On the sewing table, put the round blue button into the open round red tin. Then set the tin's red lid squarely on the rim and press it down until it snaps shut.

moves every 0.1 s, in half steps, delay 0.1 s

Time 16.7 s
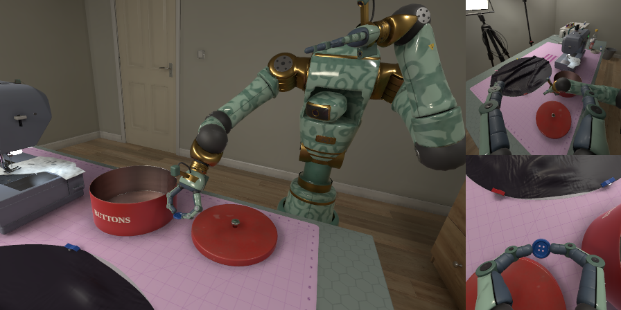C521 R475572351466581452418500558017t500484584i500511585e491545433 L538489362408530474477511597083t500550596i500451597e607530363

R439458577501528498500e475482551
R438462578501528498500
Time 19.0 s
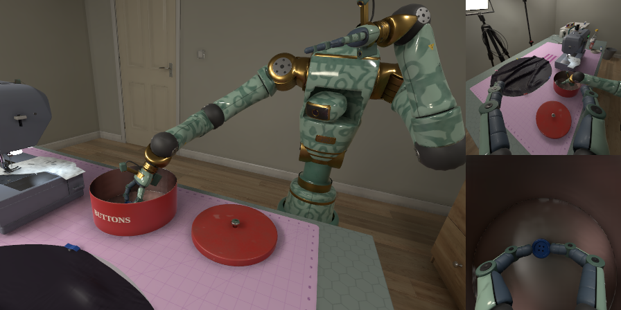C521 R440587375454581464438500579017t500484584i500511585e485542448 L538489362408530474477511597083t500550596i500451597e607530363

R502516501
R502508501
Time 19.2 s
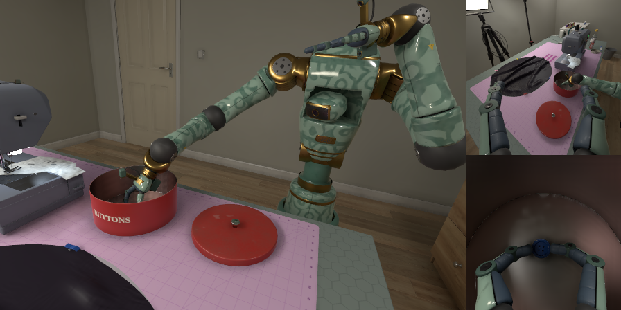C521 R440590374454581464438500579017t500484584i500511585e487544446 L538489362408530474477511597083t500550596i500451597e607530363

hold
hold
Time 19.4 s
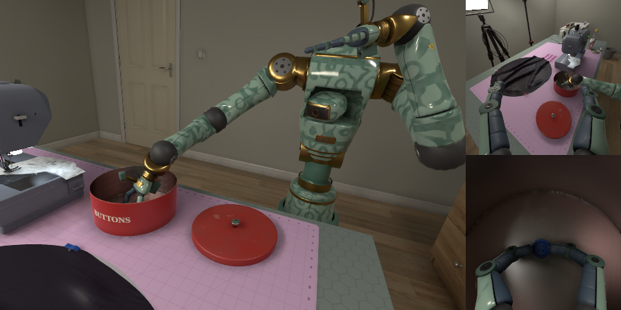C521 R440591374454581464438500579017t500484584i500511585e487544446 L538489362408530474477511597083t500550596i500451597e607530363

R503500502500502500500
hold
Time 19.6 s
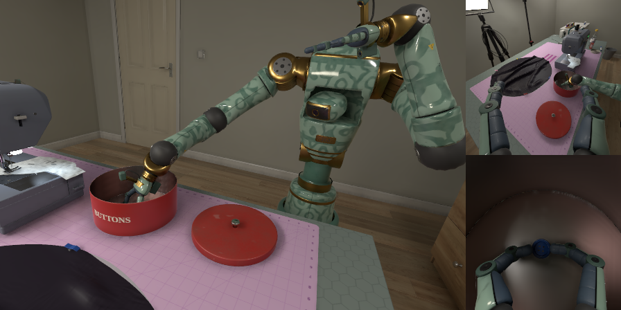C521 R440591374454581464438500579017t500484584i500511585e487544446 L538489362408530474477511597083t500550596i500451597e607530363

hold
Ri500497499
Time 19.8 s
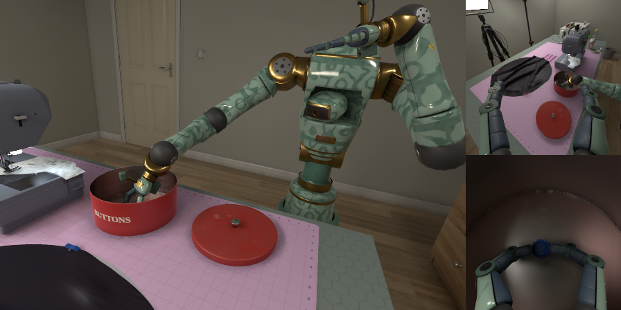C521 R440591374454581465439500579017t500484584i500511585e487544446 L538489362408530474477511597083t500550596i500451597e607530363

R502498501t500501500i500499500
Rt500499500i500501500
Rt500496500i500503500
Rt500494500i500506500
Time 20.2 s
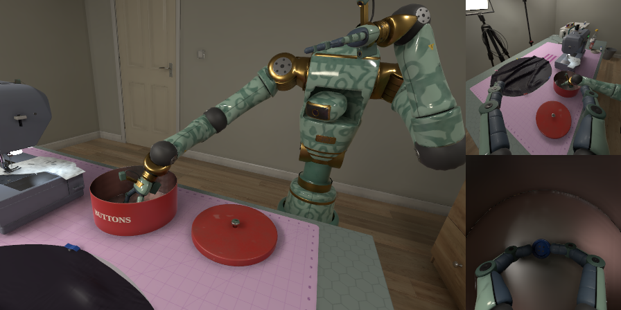C521 R440591374454581465439500579018t500483584i500512585e487544446 L538489362408530474477511597083t500550596i500451597e607530363

Rt500494500i500509500
Rt500498500i500507500
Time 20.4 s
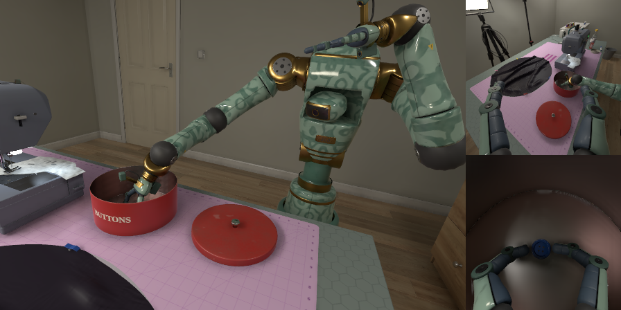C521 R440592374454581465439500579025t500479584i500515585e487544446 L537489362408530474477511597083t500550596i500451597e607530363

hold
Rt500501500
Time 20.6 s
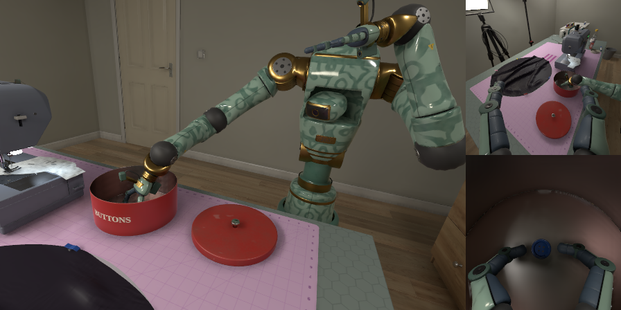C521 R440592374454581465439500579031t500478584i500520585e487544446 L538489362408530474477511597083t500550596i500451597e607530363

Rt500501500
R502496501
R502494501
R503488502
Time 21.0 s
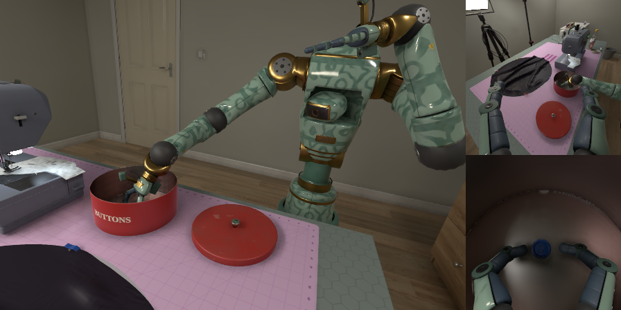C521 R440591374454581465439500579031t500479584i500521585e487544446 L538489362408530474477511597083t500550596i500451597e607530363

R511472506
R521454506
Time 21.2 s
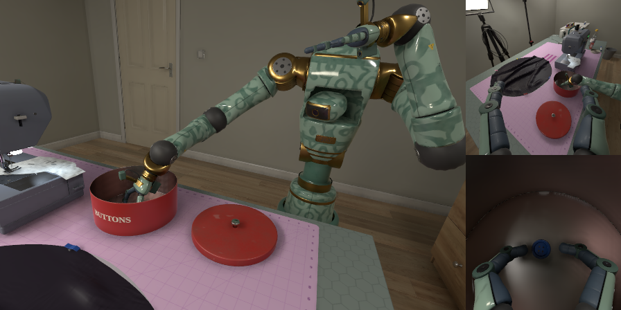C521 R440591375454581465439500579031t500479584i500521585e487544446 L538489362408530474477511597083t500550596i500451597e607530363

R538434507
R557422505
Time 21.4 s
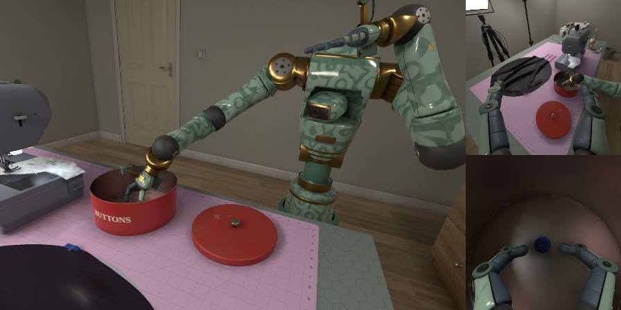C521 R441586375454581465439500579031t500479584i500521585e486543448 L538489362408530474477511597083t500550596i500451597e607530363

R575428499500496500500
R587440493500490500500
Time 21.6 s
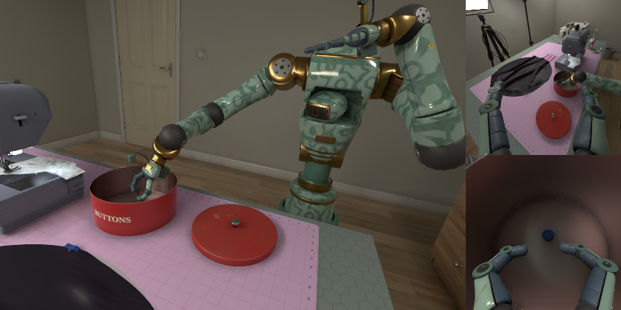C521 R447578376454581465439500579031t500479584i500521585e484541452 L538489362408530474477511597083t500550596i500451597e607530363

R594454488500480500500
R599466484500470500500
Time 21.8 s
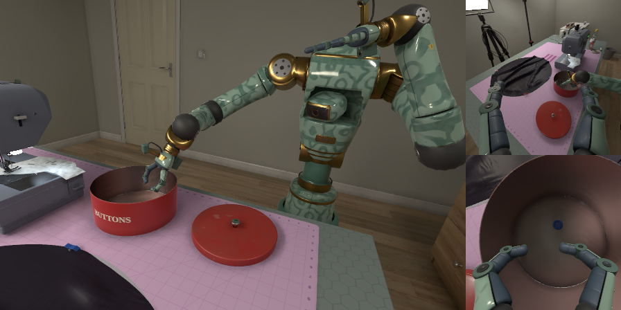C521 R456572375455581463436500577031t500479584i500521585e484540453 L538489362408530474477511597083t500550596i500451597e607530363

R602480481501466498500e509514489
R604490478501466498500
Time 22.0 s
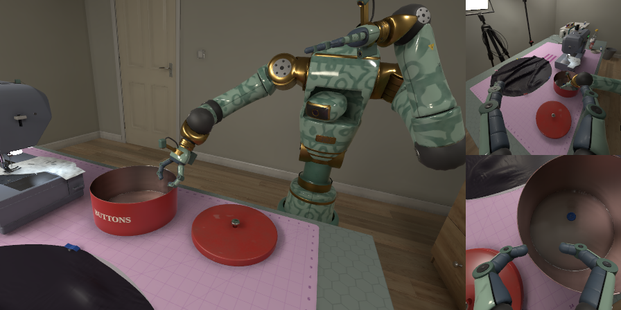C521 R467568373459581459429500570031t500479584i500521585e484540454 L538489362408530474477511597083t500550596i500451597e607530363

R604500475500466500500
R601508476500466500500
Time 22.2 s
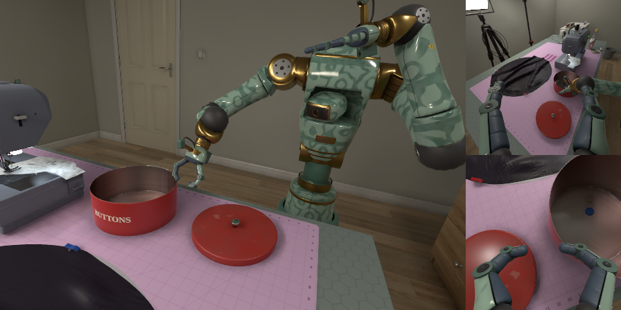C521 R478567371465582454420500560031t500479584i500521585e485542452 L538489362408530474477511597083t500550596i500451597e607530363

R598522476501464498500
R593532477501466498500
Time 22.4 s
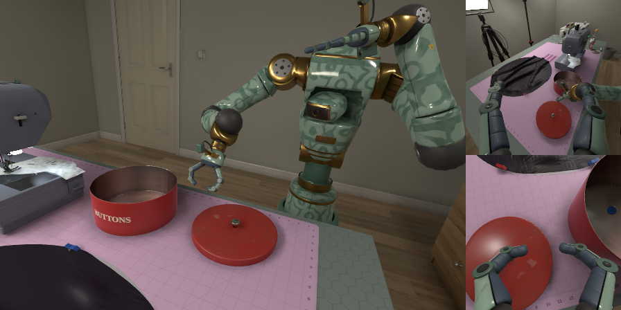C521 R488568368471582450413500550031t500479584i500521585e487544450 L538489362408530474477511597083t500550596i500451597e607530363

R575538480500478500500
R555540485
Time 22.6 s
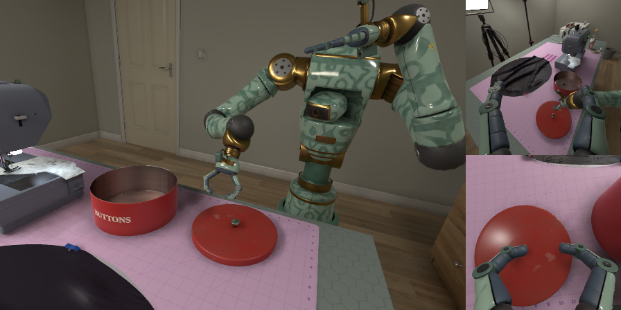C521 R499572365478582447408500538031t500479584i500521585e489547447 L538489362408530474477511597083t500550596i500451597e607530363

R535538492500498500500
R518530497
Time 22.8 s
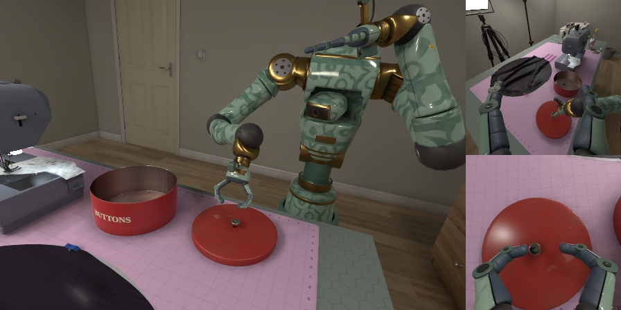C521 R505576364480582447406500535031t500479584i500521585e492550445 L538489362408530474477511597083t500550596i500451597e607530363

R508520499
R504510501
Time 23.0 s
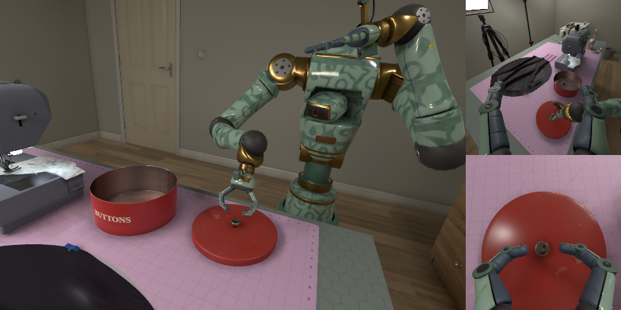C521 R507580363480582447406500534031t500479584i500521585e494552445 L538489362408530474477511597083t500550596i500451597e607530363

R502504501
hold
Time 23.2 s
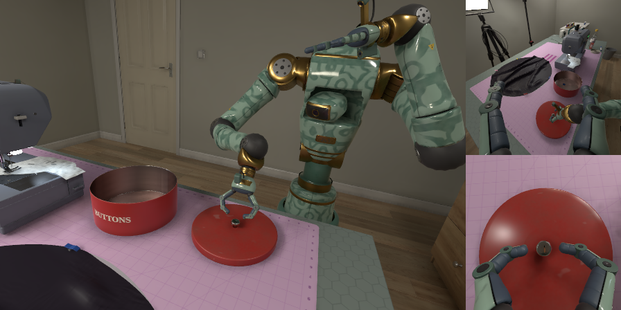C521 R507581363480582447406500534031t500479584i500521585e495552445 L538489362408530474477511597083t500550596i500451597e607530363

hold
hold
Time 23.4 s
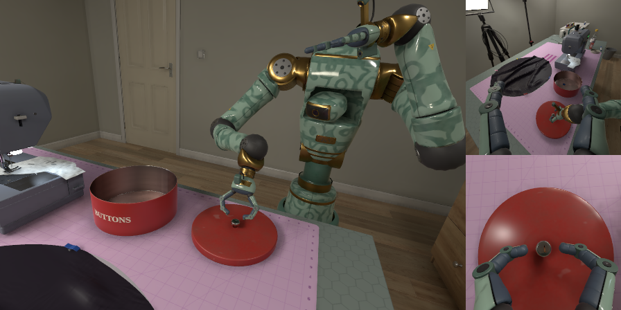C521 R507581363480582447406500535031t500479584i500521585e495552445 L538489362408530474477511597083t500550596i500451597e607530363

R499508502
R499520502
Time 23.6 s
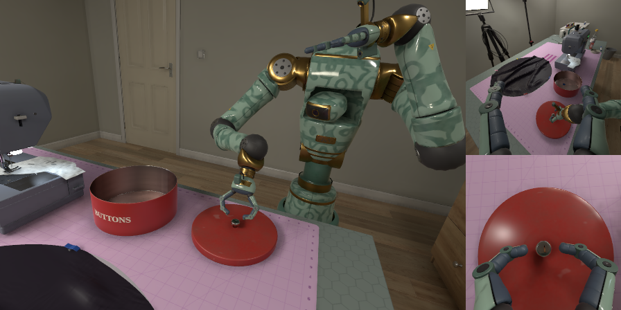C521 R507581363480582447406500535031t500479584i500521585e495552445 L538489362408530474477511597083t500550596i500451597e607530363

R502524501
R503520500
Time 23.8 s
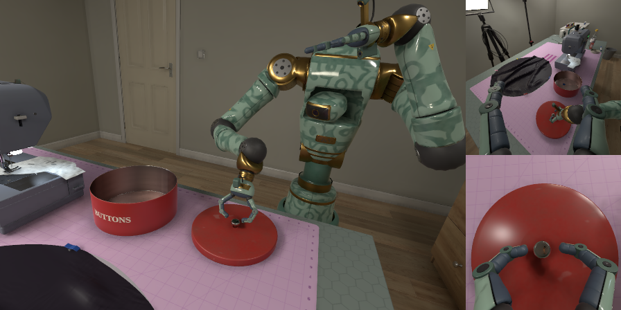C521 R507584363480582447406500535031t500479584i500521585e495553446 L538489362408530474477511597083t500550596i500451597e607530363

R503514500
R502510501
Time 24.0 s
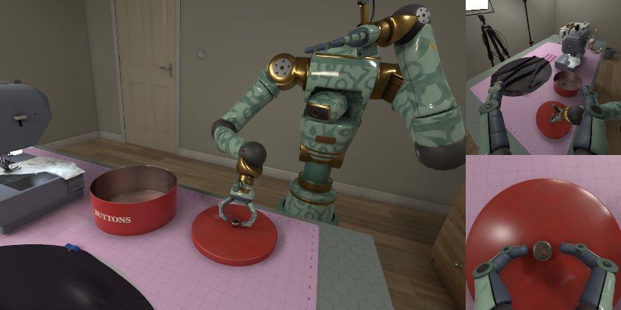C521 R507586363480582447406500535031t500479584i500521585e496553446 L538489362408530474477511597083t500550596i500451597e607530363

hold
R502500501
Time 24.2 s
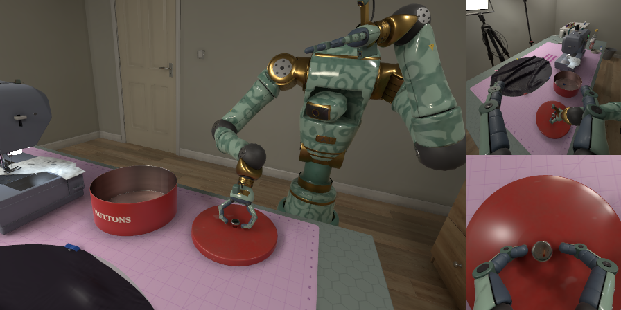C521 R507587363480582447406500535031t500479584i500521585e496553446 L538489362408530474477511597083t500550596i500451597e607530363

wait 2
Rt500505500i500495500
hold
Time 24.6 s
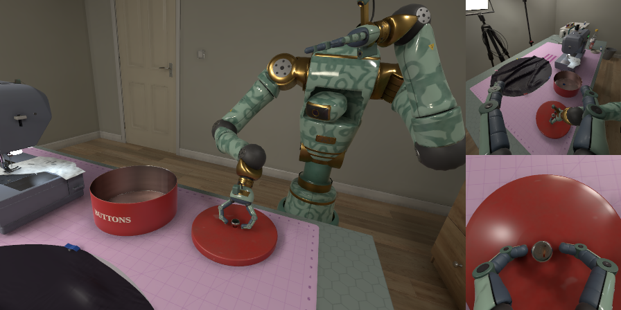C521 R507588363480582447406500535031t500479584i500521585e496553446 L538489362408530474477511597083t500550596i500451597e607530363

Ri500495500
Rt500502500i500495500
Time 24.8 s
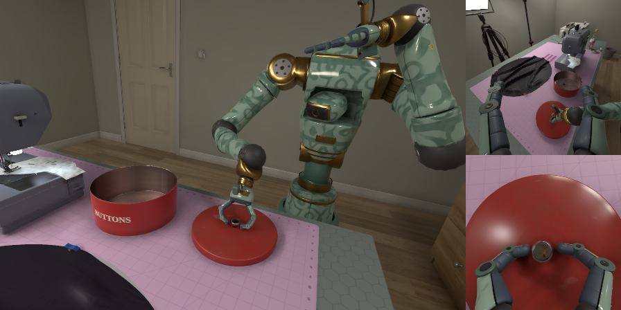C521 R507588363480582447406500535025t500482584i500518585e496553446 L538489362408530474477511597083t500550596i500451597e607530363

Ri500495500
Rt500502500i500495500
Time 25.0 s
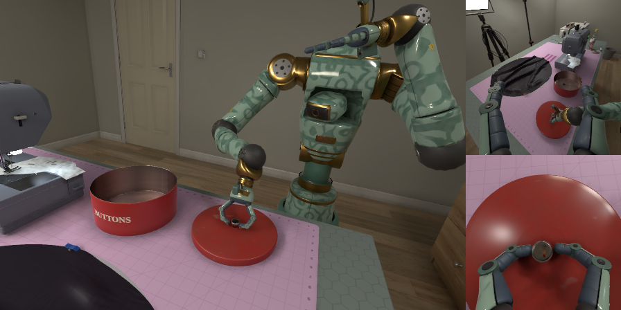C521 R507588363480582447406500535021t500484584i500515585e496553446 L538489362408530474477511597083t500550596i500451597e607530363

Rt500503500i500495500
Rt500504500i500495500
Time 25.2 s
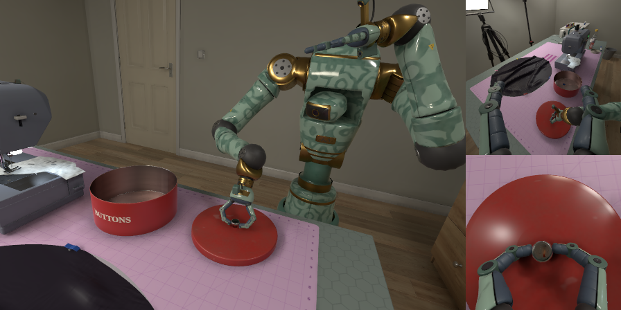C521 R507588363480582447406500535017t500484584i500513585e496553446 L538489362408530474477511597083t500550596i500451597e607530363

Rt500500499i500497498
Rt500501498i500496497
R502496501
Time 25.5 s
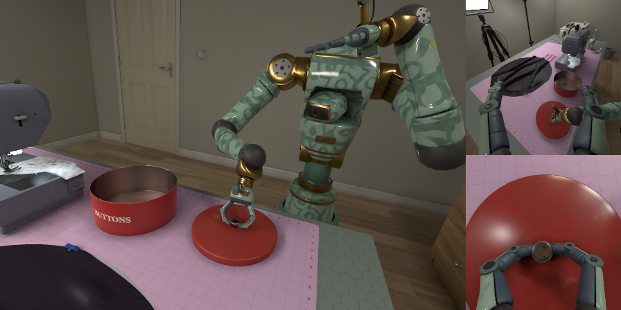C521 R507588363480582447406500535014t500486585i500511586e496553446 L538489362408530474477511597083t500550596i500451597e607530363

R502486501t500504499i500495498
R502470501e498498496
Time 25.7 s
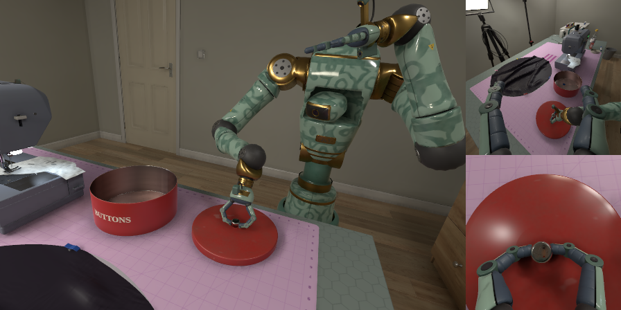C521 R507588363480582447406500535014t500485584i500510584e496553446 L538489362408530474477511597083t500550596i500451597e607530363

R499452502e492494494
R492434504t500504499i500495498e485486490
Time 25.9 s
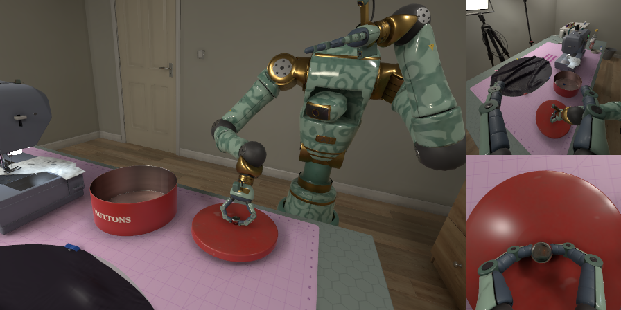C521 R507585363480582447406500535012t500486584i500510585e496553446 L538489362408530474477511597083t500550596i500451597e607530363

R477420507500508500500t500504498i500494497e477476490
R460414512500518500500t500504498e475472490
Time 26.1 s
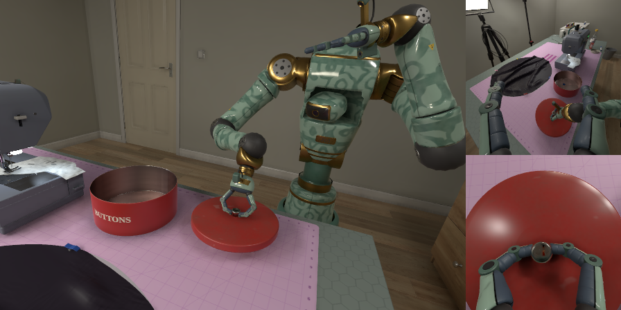C521 R506578363480582446406500535012t500486584i500510585e494552445 L538489362408530474477511597083t500550596i500451597e607530363

R445420515500524500500i500493496
R431432519500526500500t500504498
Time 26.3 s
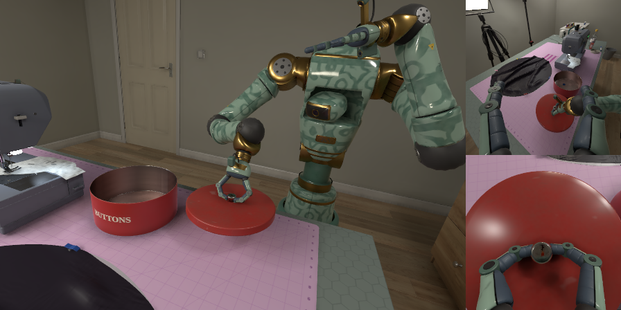C521 R501569364477582448408500540011t500487584i500509585e491549444 L538489362408530474477511597083t500550596i500451597e607530363

R421446522500528500500t500505498i500493497
R413456523500526500500
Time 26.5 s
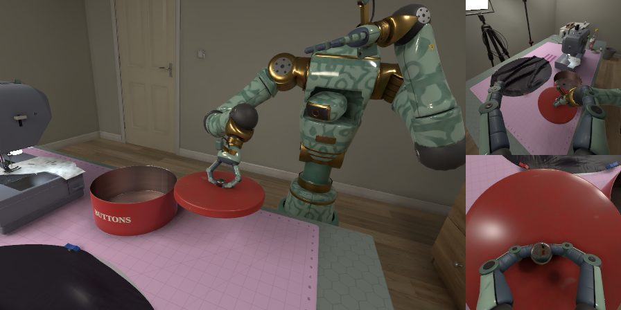C521 R494562366472582450413500549010t500487584i500508584e488545445 L538489362408530474477511597083t500550596i500451597e607530363

R409468525500526500500i500493497
R407476523500526500500t500505498i500492496e485478516
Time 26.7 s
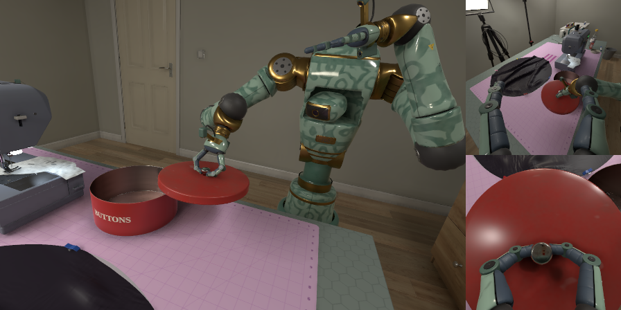C521 R484558368468582453418500557009t500488584i500508585e485542446 L538489362408530474477511597083t500550596i500451597e607530363

R407484523499528502500
R406494525500526503500
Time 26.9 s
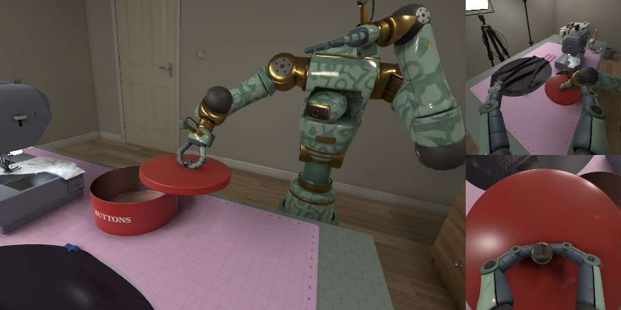C521 R474555370463582457424500565009t500488584i500508585e483539449 L538489362408530474477511597083t500550596i500451597e607530363

R406504525502524501500
R409510525500520500500
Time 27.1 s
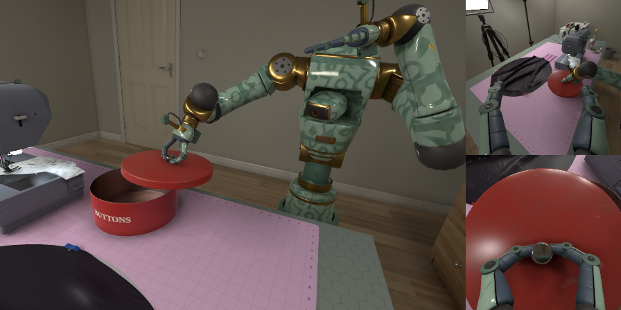C521 R464555373459582461431500572009t500488584i500508585e482537450 L538489362408530474477511597083t500550596i500451597e607530363

R425516520500512500500
R445520518
